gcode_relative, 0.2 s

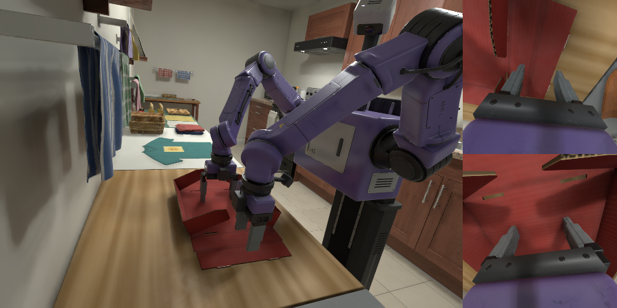R 467 -64 15, 0 0 -100, -100 1 0, 89. L 469 193 51, 1 -8 -100, -4 100 -8, 60. Base. Camera 690 623 393, -33 -90 -30, -94 31 11

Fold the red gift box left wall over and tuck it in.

T2 G91 G1 X0.7 Y5.9 Z-13.0 A0.0 B0.0 C0.7 S59.6
